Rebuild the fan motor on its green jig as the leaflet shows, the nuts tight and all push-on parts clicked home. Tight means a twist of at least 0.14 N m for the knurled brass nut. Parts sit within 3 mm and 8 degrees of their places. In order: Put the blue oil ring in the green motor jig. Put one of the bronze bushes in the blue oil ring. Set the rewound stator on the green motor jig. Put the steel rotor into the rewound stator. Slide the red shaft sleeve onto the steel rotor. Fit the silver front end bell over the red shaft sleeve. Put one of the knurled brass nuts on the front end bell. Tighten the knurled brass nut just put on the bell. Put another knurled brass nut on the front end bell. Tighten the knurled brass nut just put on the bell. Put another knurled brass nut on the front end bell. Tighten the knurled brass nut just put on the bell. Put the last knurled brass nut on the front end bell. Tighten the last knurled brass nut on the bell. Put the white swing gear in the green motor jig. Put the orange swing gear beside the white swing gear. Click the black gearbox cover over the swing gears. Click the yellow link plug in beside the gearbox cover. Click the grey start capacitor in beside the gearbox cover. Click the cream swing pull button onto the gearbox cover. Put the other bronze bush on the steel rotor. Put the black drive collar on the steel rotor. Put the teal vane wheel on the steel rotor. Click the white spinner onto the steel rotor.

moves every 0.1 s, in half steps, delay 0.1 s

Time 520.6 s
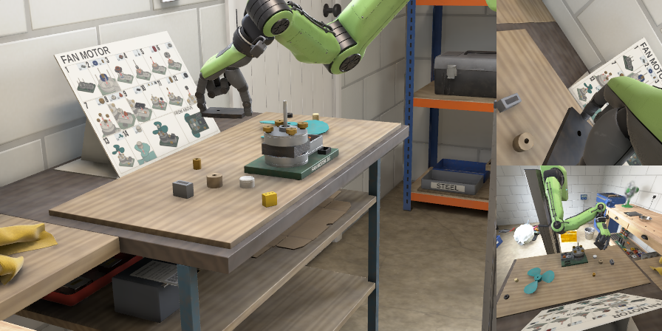C517 R488582623508596527406498534053t515499625i515591626m506544563r490542556e550560658

R502500500 B489501431
B490501438
B492501447
B494500458
R498498498 B496500471
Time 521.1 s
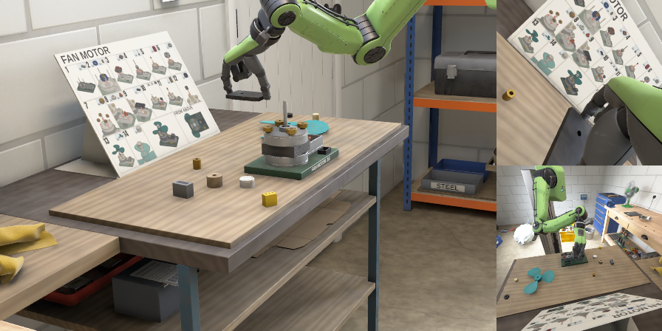C517 R499582658513596524415498553053t515499625i515591626m506544563r490542556e567560678

B497500484
R499500496
hold
hold
hold
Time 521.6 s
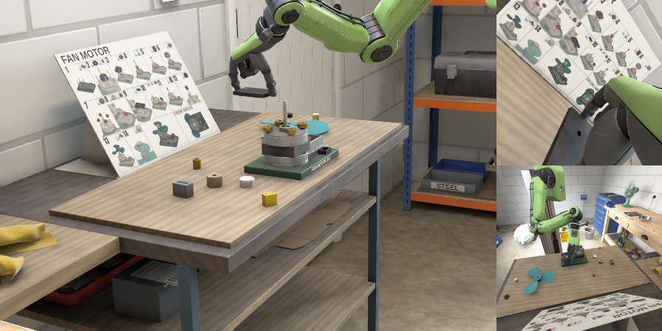C517 R501582662514596524417499555053t515499625i515591626m506544563r490542556e569560681

hold
R497496479498486500500
R492496458498472500500
R490496448498464500500
R490496448498464500500
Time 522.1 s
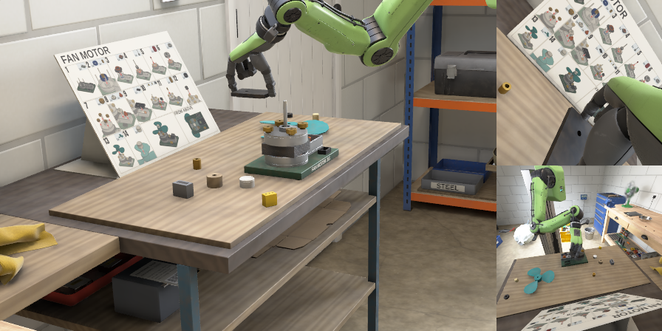C517 R499582655510596525409499541053t515499625i515591626m506544563r490542556e570562678

R490496446498466500500t499518500m500501499r500501499
R488498444498466500500
R489500440498464500500
R487500437498466502500
R488502435498466502500t501519501
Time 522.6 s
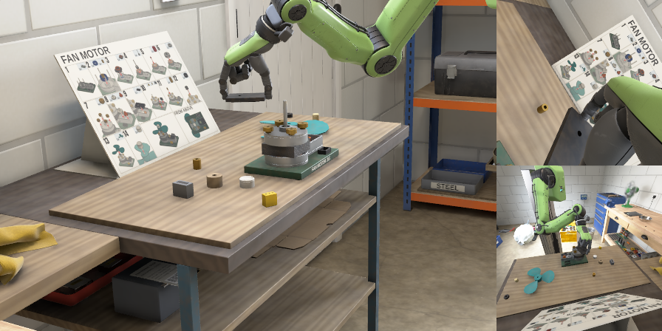C517 R495581640502597525400500510054t514499624i515591626m506545562r490543555e570566668

R488504435500466500500
R486508431500464500500
R485516429500464502500
R485524425498466502500
R486530423498466500500
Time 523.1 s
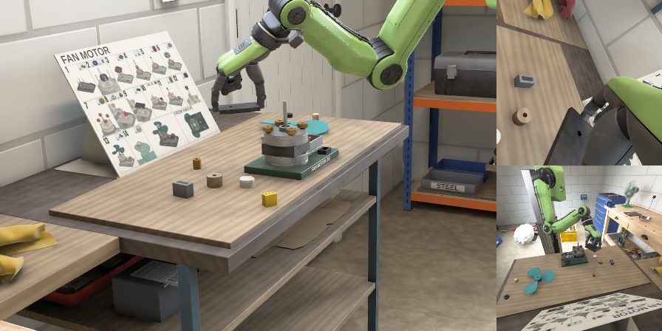C517 R491584622494597524402500478054t514499625i515591626m506545562r490543555e571571655

R484534419500466500500
R483538414500464502500
R481542410500466502500t502519501
R482542406500466502500
R481542402500468502500
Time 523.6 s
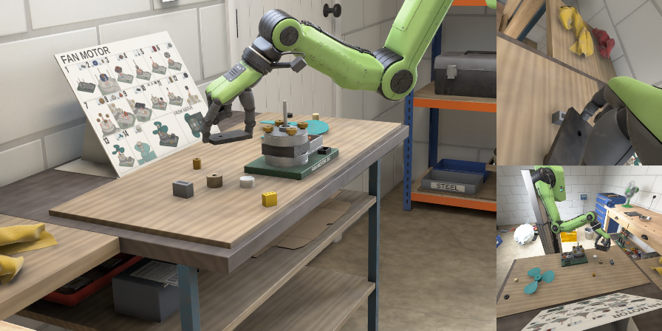C517 R486595600487597522414500448054t515499625i515591626m506545562r490543555e571573637

R481544402500470502500
R480544404500472500500
R482544408500476500500
R486546423500480502500
R491548442500484502500
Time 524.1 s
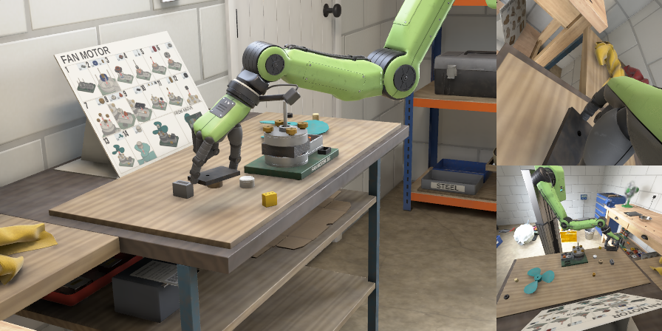C517 R480607576481596518429500429054t515499625i515591626m506545562r490543555e568569620

R495546467
R498542488
R501534496500500500500
R502526498
R500518500
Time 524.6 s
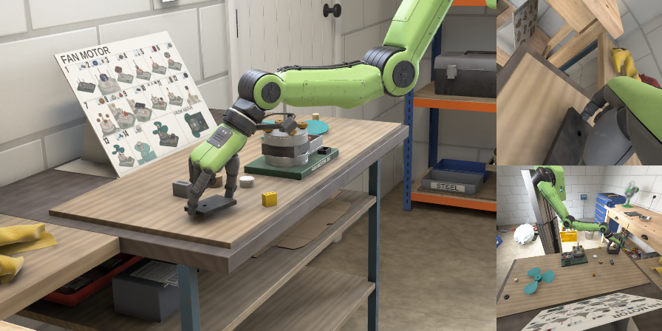C517 R479617572480596518432500427054t515499625i515591626m506545562r490543555e567567618

R500512500
R500504500
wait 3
Rt500514501i501486500
R500500500t500505500i500495500
Rt500499500i500501500
Rt500498500i500502500
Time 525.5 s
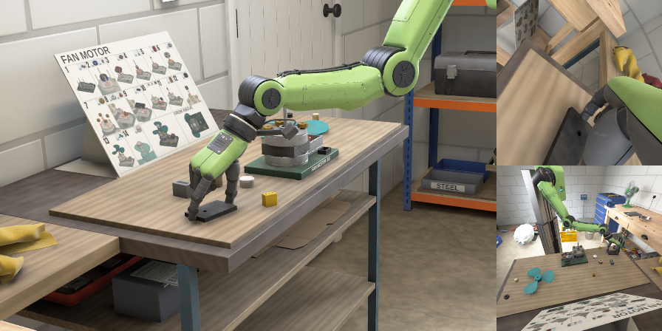C517 R479618572480596518432500427055t515498624i515592625m506545562r490543555e567567618

R500500500t500497500i500503500
Rt500496500i500504500
Rt500495500i500507500m500499505r500498504
Rt500497500m500499506r500497506
Ri500503500m500500506r500498508
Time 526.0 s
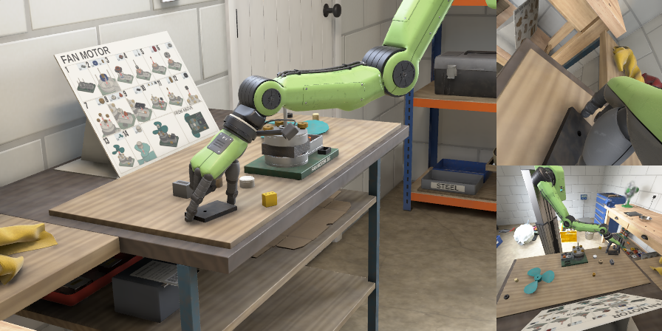C517 R479618572480596518432500427066t515492624i515600625m506544566r490541559e567567618

Rm500500506
Rm500499505r500500504
Rm500499504
Rr500500502
Rm500500501
hold
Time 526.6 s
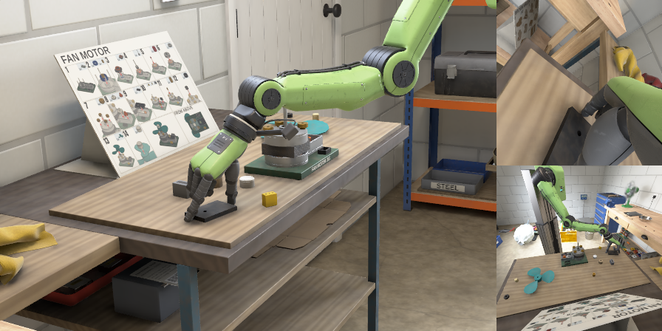C517 R479618572480596518432500427064t515492624i515600626m506544574r490541566e567567618

R500496500
R500472500
R500450500
R500460500
R502484500
hold
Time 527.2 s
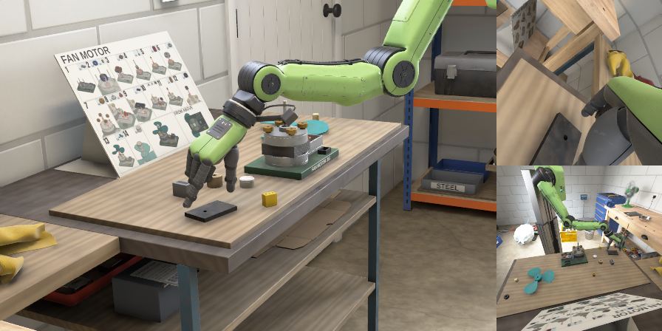C517 R479611572480596518432500427065t515492624i515600626m506544574r490541566e567567618

hold
hold
R500500498i501502500m500500505
Rt500498499i504504499m499505523
Rt500497499i507505499m499528544
Rt500496499i507505499m500552543
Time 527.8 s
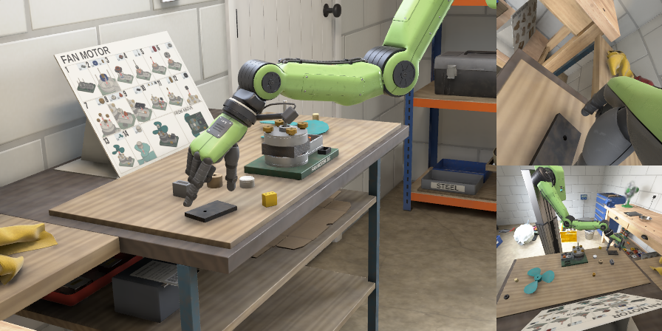C517 R480611572480596518432500427067t515491624i518602625m505545590r490541566e567567618

Rm501554525
Rm501534506
Ri501500500m501516500
hold
R501498504t500504501i500496501m500494500
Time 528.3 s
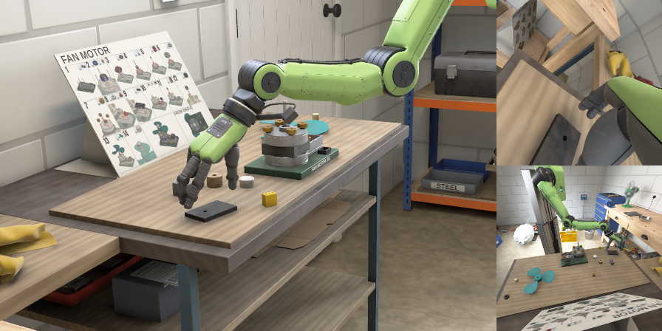C517 R479611572480596518432500427096t515488623i523606624m506603625r490541566e567567618

R505484523498508500500t500511501i500488501m500488500
R511468546494516499500t500514501i500486501m500488500
R518456569492526499500t500513500i500489500m500489500
R521452584492530497500t500505500i500496500m500495500
R521450588492534497500t500504500i500496500m500496500
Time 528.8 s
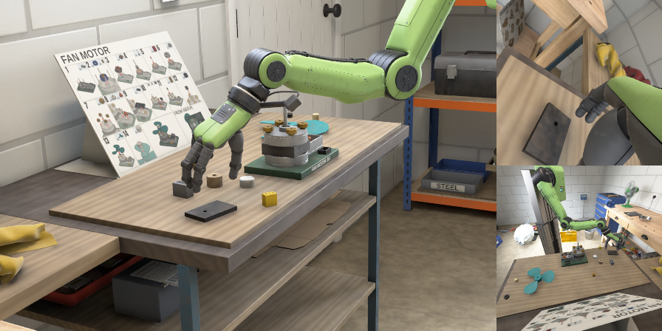C517 R482604583483597516422497437071t515504624i523590626m506590625r490541566e571572627

R521450586492536499500t500506500i500498500
R521452584492536499500t500502500
R520454582492536499500t500504500i500499500m500497500
R518454580494536499500t500498500m500499500
R517456575494534499500
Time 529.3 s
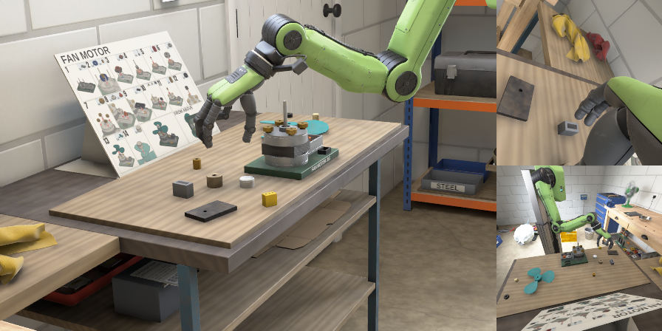C517 R488592602488598513408494462065t515508624i523588626m506587625r490541566e574574641

R517458573494536499500m500501500
R517458571494536501500t500499500
R518460569496536501500
R516464565496536501500
R515470563496536501500
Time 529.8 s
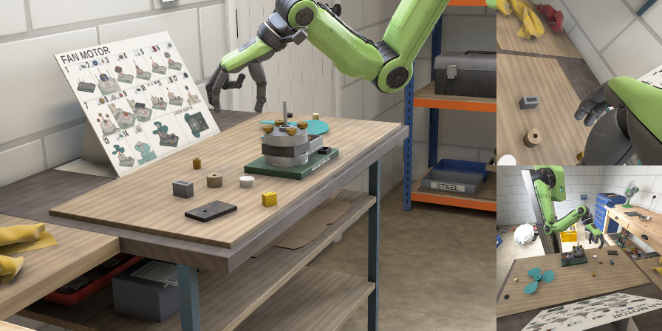C517 R493580623491599510400492497066t515506624i523587626m506587625r490541566e572570660

R515474563498536502500
R517480563498534502500
R517486563498536502500
R515492561498536502500
R515498559499534504500
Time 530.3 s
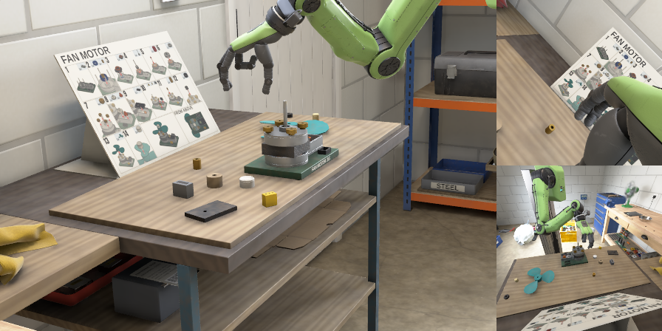C517 R498575639492599510405490530066t515506624i523587626m506587625r490541566e571565674

R515504559499534504500
R515508559499536504500
R516510557499536504500
R516514557499536504500
R516520557499536504500
